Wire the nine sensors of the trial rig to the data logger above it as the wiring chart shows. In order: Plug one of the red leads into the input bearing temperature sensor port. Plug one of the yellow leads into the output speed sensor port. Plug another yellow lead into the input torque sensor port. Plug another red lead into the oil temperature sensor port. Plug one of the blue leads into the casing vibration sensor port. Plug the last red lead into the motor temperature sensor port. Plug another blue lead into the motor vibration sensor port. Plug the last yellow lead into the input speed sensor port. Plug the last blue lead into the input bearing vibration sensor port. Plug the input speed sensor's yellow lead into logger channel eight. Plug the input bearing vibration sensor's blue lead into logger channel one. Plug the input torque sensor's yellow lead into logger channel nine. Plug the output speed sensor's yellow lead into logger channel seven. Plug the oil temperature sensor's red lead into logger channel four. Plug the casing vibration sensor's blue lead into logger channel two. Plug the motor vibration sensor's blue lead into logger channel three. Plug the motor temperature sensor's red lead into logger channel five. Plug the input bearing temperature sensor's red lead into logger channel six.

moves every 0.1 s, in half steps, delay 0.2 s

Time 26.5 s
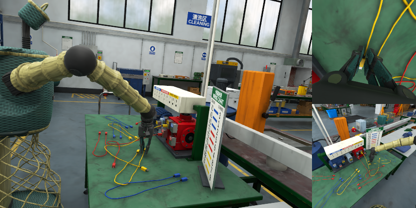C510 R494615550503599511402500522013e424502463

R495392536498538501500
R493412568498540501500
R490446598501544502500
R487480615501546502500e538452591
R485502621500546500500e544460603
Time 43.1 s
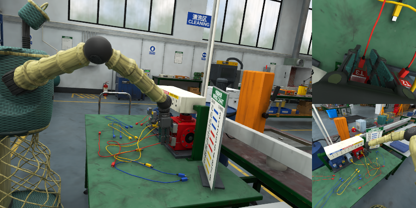C510 R520610560510599504470500595036e436493489

R489486496498502501500
R482474486
R477462467500506500500
R485464436500514500500e466484448
R507482410501520502500e472502447
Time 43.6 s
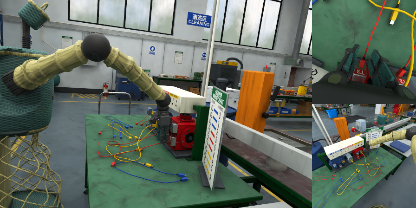C510 R517603554510599503474500596036e432489486

R527506396501524502500e481516456
R539518392498528501500e487522464
R540518391497530499500e491524469
R538516390499530498500e496524473
R539520392500530500500e497528475
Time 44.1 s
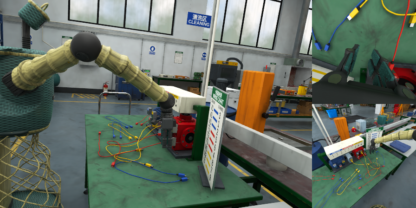C510 R524605529510599501495500600036e427493474

R539526392498528501500e501534479
R537534402497524499500
R528546424499520498500
R517550454499514498500
R508542480
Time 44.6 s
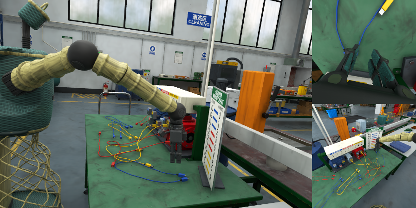C510 R534614502509600499519500598036e428502469

R501526497
R498512501
hold
hold
hold
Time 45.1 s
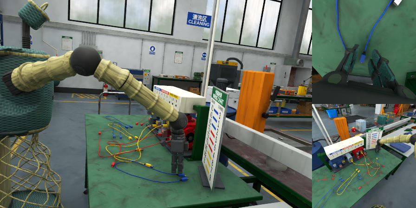C510 R535621499510599498522500598036e429505470

hold
R499496503
R500496504
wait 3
R500512500
R500526500500498500500e507518501
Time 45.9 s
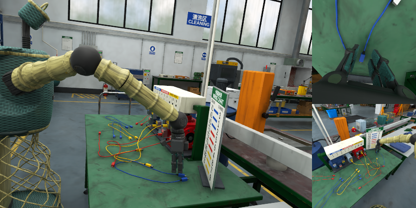C510 R536620500510599498522500598036e430505470

R500530500e506520499
R499524498e504514500
R500510500e503506501
Re500502500
R499498503
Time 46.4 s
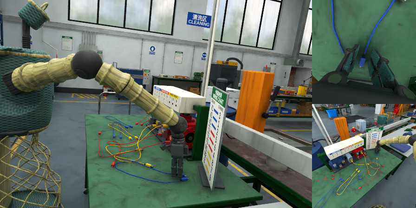C510 R536627499510600498521500598036e431508470

R498500501500500500464
hold
hold
R499498503
hold
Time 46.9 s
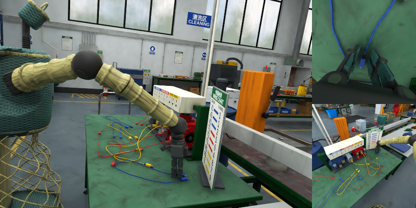C510 R536627499510599498521500598013e431508470

hold
hold
hold
R498484501
R497468504500498500500
R494442514500494500500
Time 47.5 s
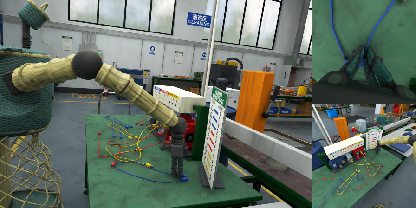C510 R536626499510599498521500598013e431508470

R485422529500490500500e477460489
R467420556498484501500e475454490
R455428580498478501500e476450496
R449438596500474500500e482450504
R445446602501472502500e484456508
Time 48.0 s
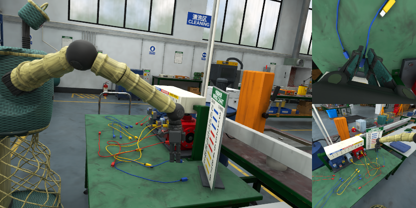C510 R529608510511599499509500600013e425497468

R444448603501470502500e487460511
R444450603501470502500e491464513
R444450605501472502500e494464521
R449454605501474502500e500466527
R472464598501478502500e511476537
